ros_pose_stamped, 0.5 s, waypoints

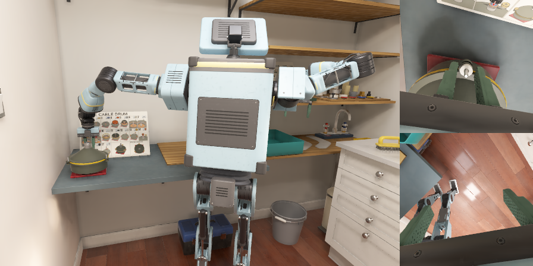R 326 -348 1117, 0 0 -100, 0 -100 0, 110. L 64 795 898, -1 0 -100, 48 -88 0, 27. Base. Camera -1143 -89 1359, 95 19 -25, 20 -98 3
right_pose: {position: {x: 0.3260, y: -0.3484, z: 1.1172}, orientation: {x: 1.000, y: 0.000, z: 0.000, w: 0.000}}
right_gripper: {position: 0.1100}
left_pose: {position: {x: 0.0639, y: 0.7950, z: 0.8983}, orientation: {x: 0.969, y: 0.245, z: -0.004, w: 0.000}}
left_gripper: {position: 0.0271}
base: {forward: 0.0000, left: 0.0000, turn_left: 0.000}

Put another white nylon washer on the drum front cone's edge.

right_pose: {position: {x: 0.3265, y: -0.3482, z: 1.1175}, orientation: {x: 1.000, y: 0.000, z: 0.000, w: 0.000}}
left_pose: {position: {x: 0.0783, y: 0.7608, z: 0.9504}, orientation: {x: 0.969, y: 0.247, z: -0.004, w: 0.000}}
left_gripper: {position: 0.0349}
base: {forward: 0.0000, left: 0.0005, turn_left: 0.000}
